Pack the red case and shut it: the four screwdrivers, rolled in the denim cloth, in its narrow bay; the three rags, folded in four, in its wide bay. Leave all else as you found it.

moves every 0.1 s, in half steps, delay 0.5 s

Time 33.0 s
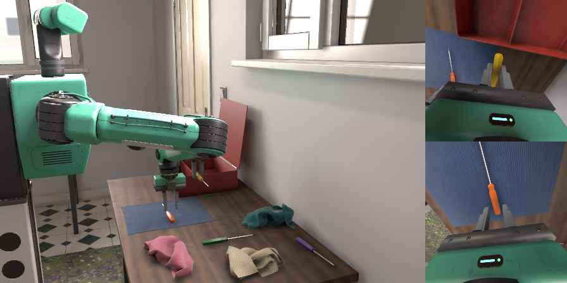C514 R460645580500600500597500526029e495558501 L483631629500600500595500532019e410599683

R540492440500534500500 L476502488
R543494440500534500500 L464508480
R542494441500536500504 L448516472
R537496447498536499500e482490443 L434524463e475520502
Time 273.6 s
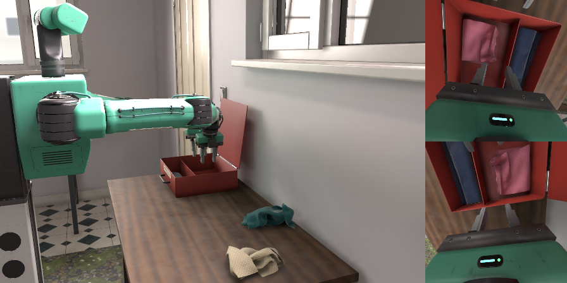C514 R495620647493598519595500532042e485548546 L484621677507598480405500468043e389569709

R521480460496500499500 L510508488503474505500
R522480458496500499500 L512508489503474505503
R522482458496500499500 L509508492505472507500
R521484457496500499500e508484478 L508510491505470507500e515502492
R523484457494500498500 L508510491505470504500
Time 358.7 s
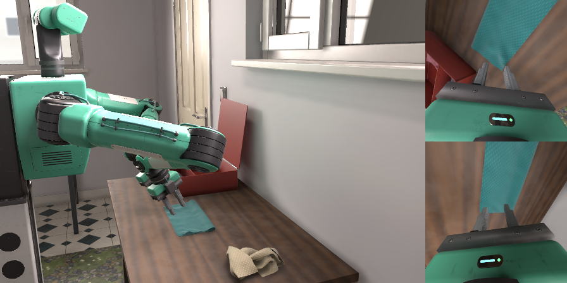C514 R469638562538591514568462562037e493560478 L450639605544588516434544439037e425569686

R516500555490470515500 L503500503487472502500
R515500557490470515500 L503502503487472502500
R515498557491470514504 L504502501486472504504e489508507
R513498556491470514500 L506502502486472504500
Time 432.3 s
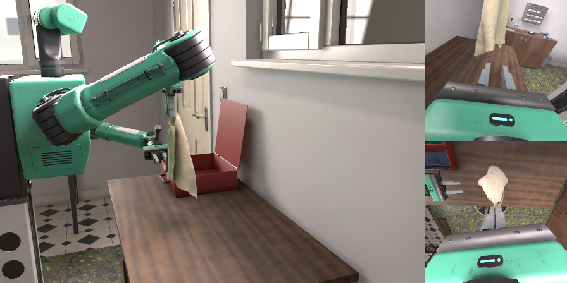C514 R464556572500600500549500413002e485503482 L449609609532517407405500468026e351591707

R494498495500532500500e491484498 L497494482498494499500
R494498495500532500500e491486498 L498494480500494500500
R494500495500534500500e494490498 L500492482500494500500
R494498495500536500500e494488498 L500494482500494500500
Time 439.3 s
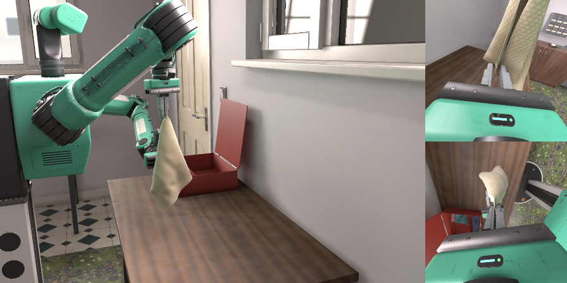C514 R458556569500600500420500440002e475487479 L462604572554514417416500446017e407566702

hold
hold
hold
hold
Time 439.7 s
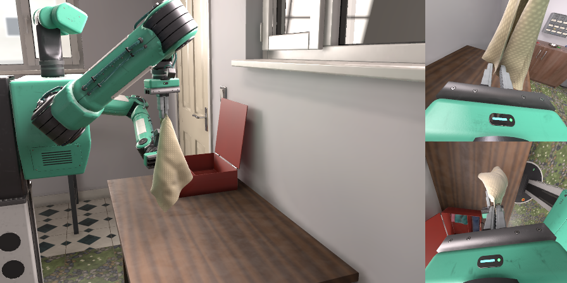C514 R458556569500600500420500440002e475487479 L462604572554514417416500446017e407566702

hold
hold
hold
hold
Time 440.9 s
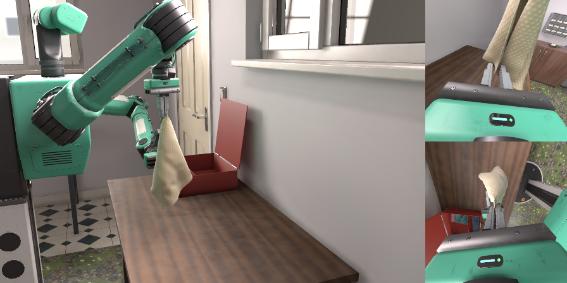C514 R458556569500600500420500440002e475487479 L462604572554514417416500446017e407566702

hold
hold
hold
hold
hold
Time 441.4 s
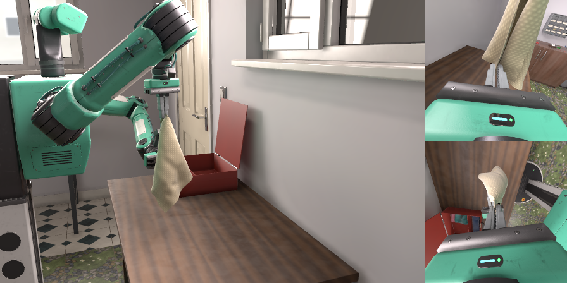C514 R458556569500600500420500440002e475487479 L462604572554514417416500446002e406567702

hold
hold
hold
hold
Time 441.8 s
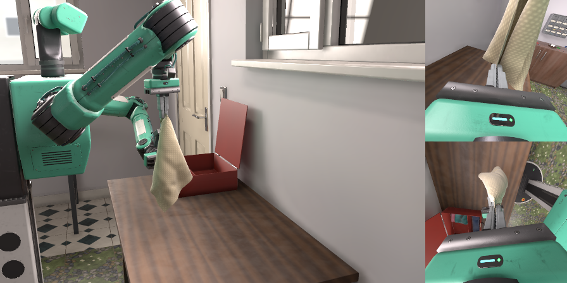C514 R458556569500600500420500440002e475487479 L462604572554514417416500446002e406567702

hold
hold
hold
hold
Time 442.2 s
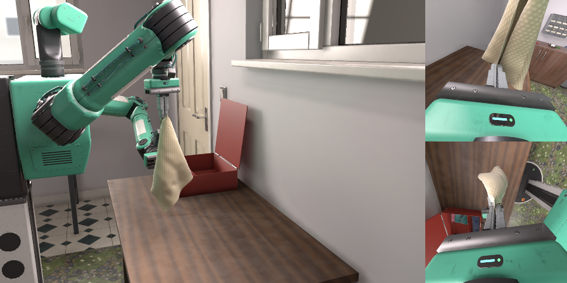C514 R458556569500600500420500440002e475487479 L462604572554513417416500446002e406567702

hold
hold
hold
R498500496500492500500 L494496508506502502500
R500502494500484500500 L491494516509502505500
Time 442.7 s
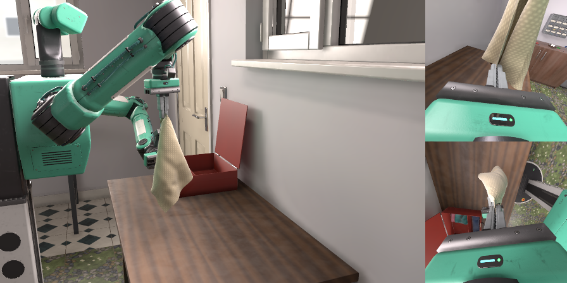C514 R458556569500600500420500440002e475487479 L462604572554513417416500446002e406567702

R499504492500480500500 L489492519510502506500
R501504490500480500500 L489492519510504506500
R501504490500480500500 L489492519510504506500
R501504493500480500500 L490492521510504506500
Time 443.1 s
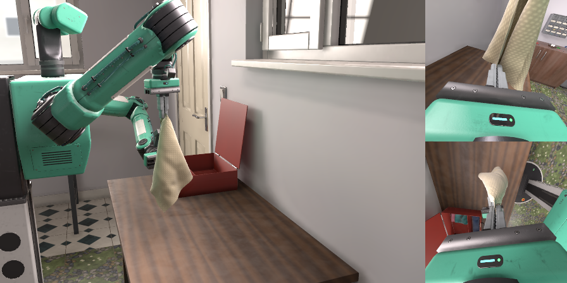C514 R458556569500600500420500440002e475487479 L462604572554513417416500446002e406567702

R501504493500478500500 L490492518510504506500
R499506492500478500500 L489492517510504506500
R499506492500478500500 L489490517512504505500
R501506490500476500500e504510493 L490490515513504506500
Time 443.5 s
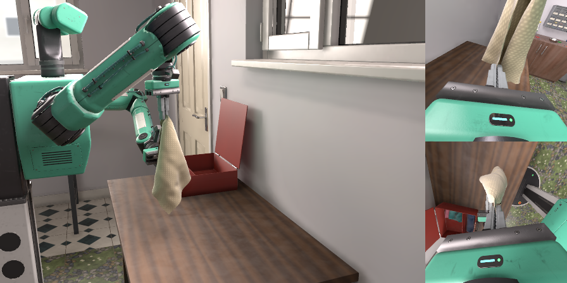C514 R459557567500600500429500430002e476489478 L460603576551522417415500448002e405557704

R501506490501474498500 L491490514512504508500
R499506492501470498500 L490490512513504506500
R499506492500468500500 L490488512515504507500
R499508492502468501500 L490488512515504507500
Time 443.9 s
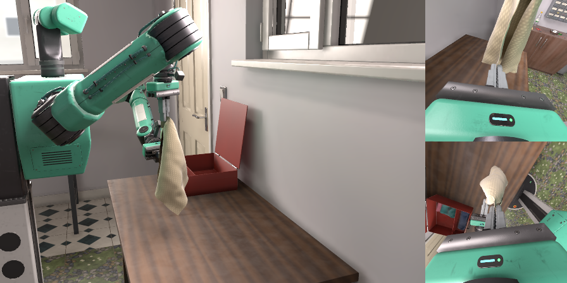C514 R459559566500600500441500419002e478492476 L458602581547531418413500450002e404545706

R499508492503468500500 L490488512515504507500
R499508492503466500500 L490488512515504507500
R499508492500466500500 L488488511515504507500
R499510492500466500500 L489488509515504507500
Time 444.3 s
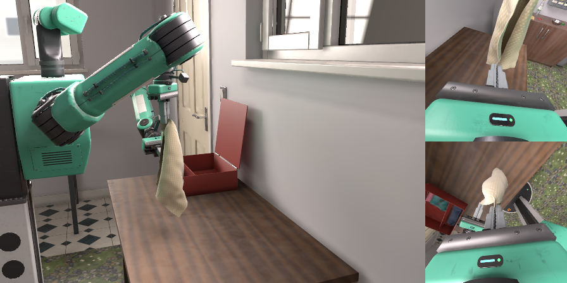C514 R460560564500600500459500409002e479495474 L456600585543541420412500453002e404531705

R501510493503466500500e505516491 L491488511515504507500
R499510492503466500500 L491488511515504507500
R498510493501466498500 L489488509516504506500
R498510493501466498500 L491488508516504506500
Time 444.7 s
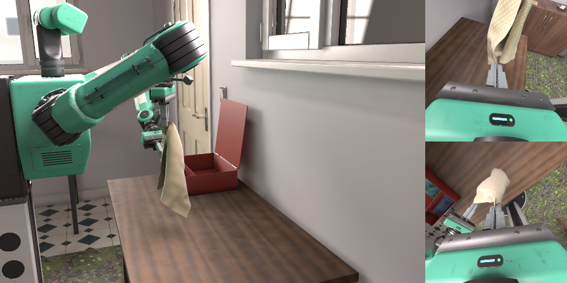C514 R460563563500600502484502401002e481500472 L454597588538552424411500455002e404515700

R499510492503464500500 L492488506515504507500
R499512492503464500500 L491490508515504507500
R501512493501464498500 L491488508516504506500
R498514493501464498500 L491488508515504504500e490464471
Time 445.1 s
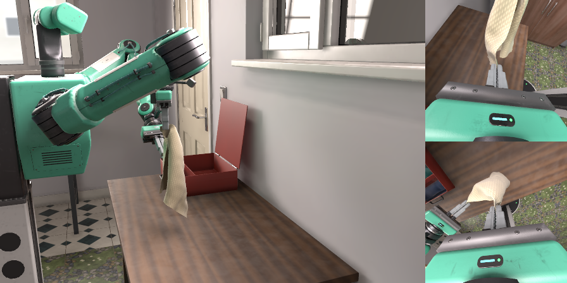C514 R460565561499600503510503401002e482503470 L452595591533563429409500458002e404500694

R498514493503464500500 L491490508513504506500e491474479
R500514494503464500500 L491488508513504506500e491474479
R500516494503464497500 L491488508515504504500e492474478
R498516493503464497500 L491490508515504504500e492476478
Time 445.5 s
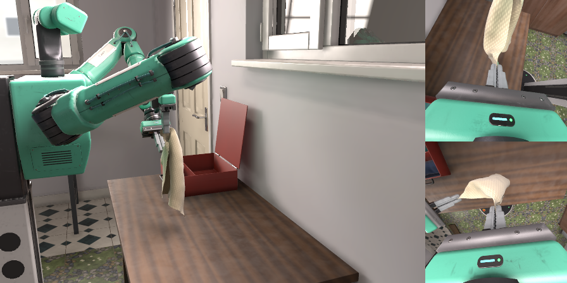C514 R461568560499600504537504407002e484508468 L451593593528572436408500460002e403487685

R498516493501464498500 L490490505515504504500e494478479
R498514496503464500500 L490490505515504504500e497482482
R498514496504466498500 L492490506513504506500e499484483
R500514494503466497500 L493492505513504506500e501488483
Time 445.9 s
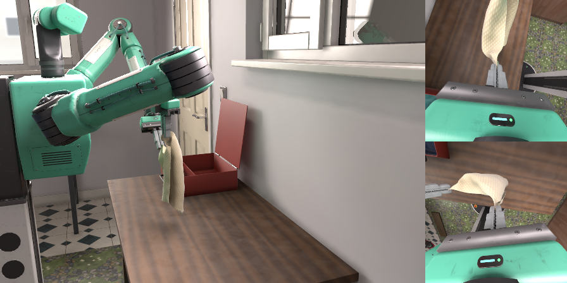C514 R461571558498600505562505421002e485513466 L449591595522580444407500463002e400479679

R500512494501466498500 L493492502515502504500e501490483
R498512496503466500500 L493492502515502504500
R498510496504468498500e498512490 L495494503512502505500
R498510496503468497500 L496494502512500505500e506494484
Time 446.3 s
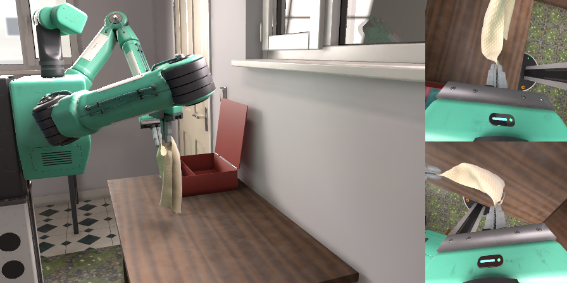C514 R461575557498600507581506442002e485518464 L447589597518586453406501465002e398473673

R498510496503468497500 L494494500512500505500
R498510496503470497500 L493494502510500503500e507494485
R498508496505470497500 L496496502510500503500e506498490
R498508496504470498500 L496496502512500502500e509500489
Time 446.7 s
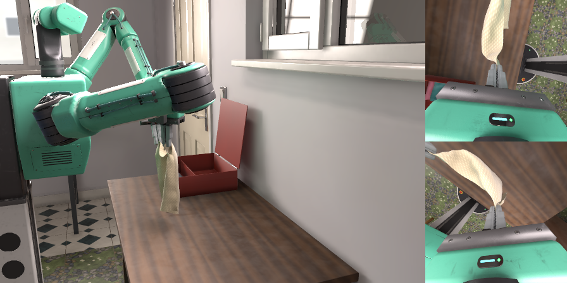C514 R462579556497600508594506465002e486522462 L446587598513592462405500467002e398470669

R498508496503472497500 L496494502513500503500
R498506499503472497500 L496494502512500505500
R497506497503472497500 L496496502510502503500e510504495
R497508497503474497500 L497496500509502502500
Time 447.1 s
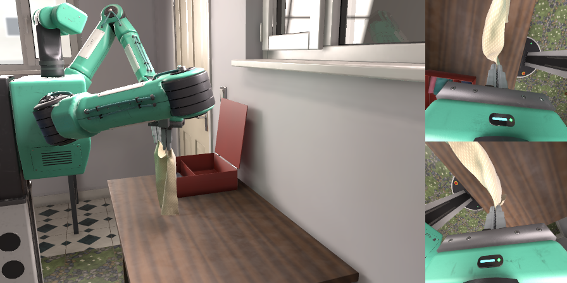C514 R462581555497599510599504489002e485524460 L446586599510595471405500467002e398467665

R498506499503476497500 L496498502509500502500e513506498
R498504499503478497500 L494498500507500504500
R498502499501486498500 L497498500506500502500
hold
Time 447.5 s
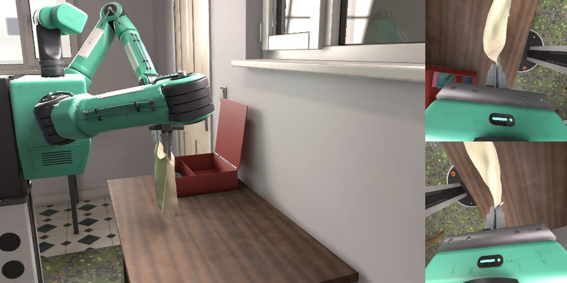C514 R462583554496599512599502511002e485527458 L446585599507598479405500467002e399466661

hold
R496500502500500500500
hold
R497498500
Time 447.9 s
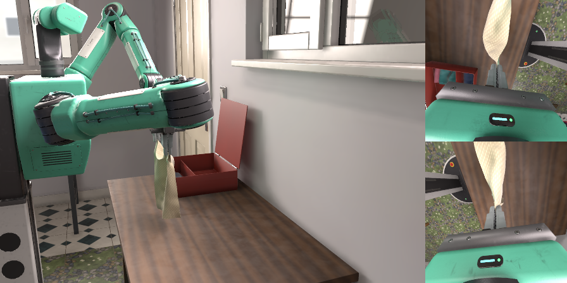C514 R462585554496599513595500530002e485529456 L445585599505599486405500468002e401467661

R497496500
R497498503 L496498502
R497498503
hold
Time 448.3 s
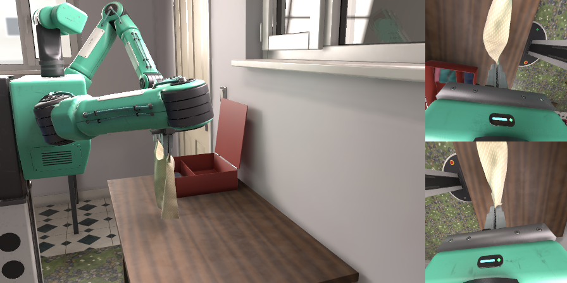C514 R462585553496599513595500532002e485530456 L445585599505599487405500468002e401466659

L499500502
hold
hold
hold
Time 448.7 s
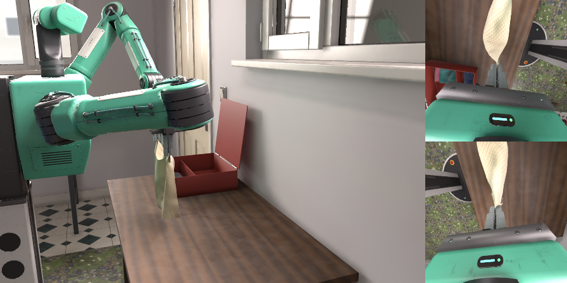C514 R462585554496599513595500532002e485529457 L445585599505599487405500468002e401466660

hold
hold
hold
hold
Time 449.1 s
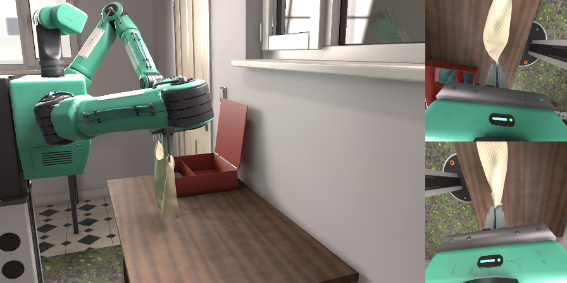C514 R462585554496599513595500532002e485529457 L445585599505599487405500468002e401466660

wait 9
R497500500 L496498502
R498502496 L495498506e503512518
R501504490 L495498509e502516528
R502506488 L495500512e500516528
R500506487 L494500513e498516527
R500506487 L492498512e498516527
R502504488 L494498510e499514526
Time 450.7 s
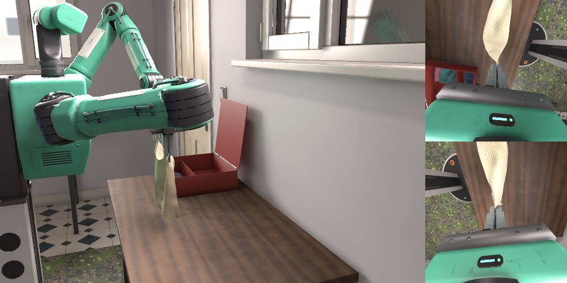C514 R462585554496599513595500532002e485529457 L445585599505599487405500468002e401466660

L495500506
R498500499
hold
L497498500
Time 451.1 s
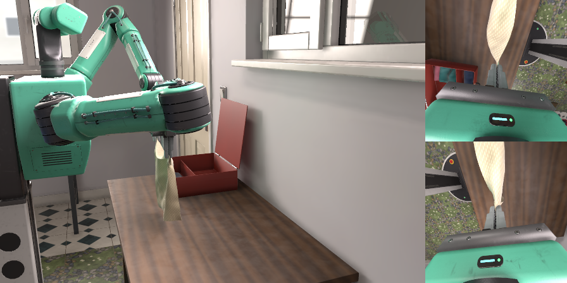C514 R463587551496599513595500532002e484531454 L445585602505599487405500468002e400469666

hold
hold
hold
hold
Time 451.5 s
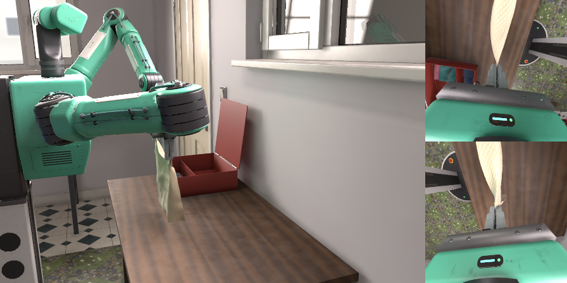C514 R463588550496599513595500532002e483532452 L444585603505599487405500468002e400471669

hold
hold
hold
hold
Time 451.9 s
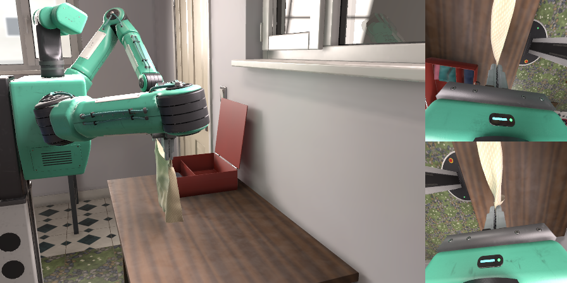C514 R463588549496599513595500532002e483532452 L444585603505599487405500468002e400471669

hold
hold
hold
hold
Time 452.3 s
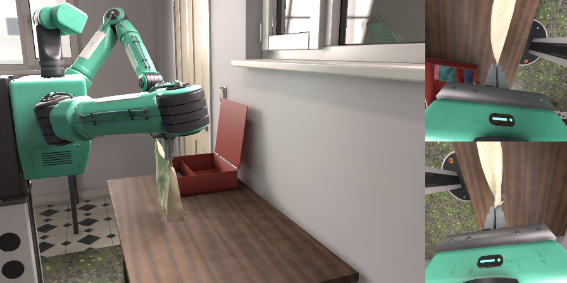C514 R463588550496599513595500532002e483532452 L444585603505599487405500468002e400471669

hold
hold
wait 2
R498500499499510502500 Le504510511
R500502497500520503500 L497500503
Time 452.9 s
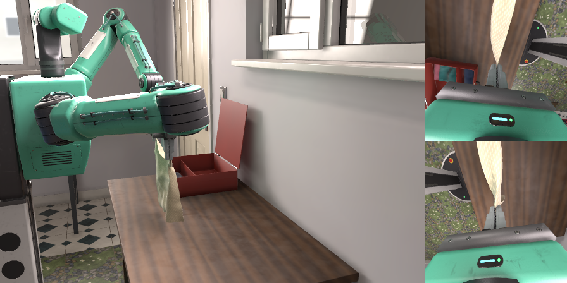C514 R463588550496599513595500532002e483532452 L444585603505599487405500468002e400471669

R501504496500524503500 L497502503e507518519
R500506494499526504500 L496502502e510520522
R500506494497528503500 L497502503e507518519
R500506494497530503500 L497502503e507518516
R497506495499530504500 L496502502e507518516
R497506495499528504500 L496502502e506518518
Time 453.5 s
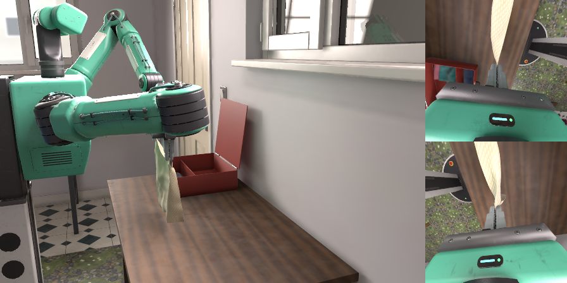C514 R464588549496599513597501524002e482532451 L444585603504599487405500468002e400472670

R500506494497526503500 Le507520519
R500504494497524503500 L497500503
R500502497499514502500
R498500499
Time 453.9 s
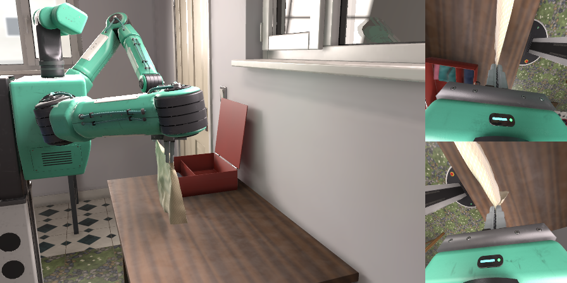C514 R464590548496599513600504503002e482532450 L444586604505599487405500468002e401476674

hold
hold
hold
hold
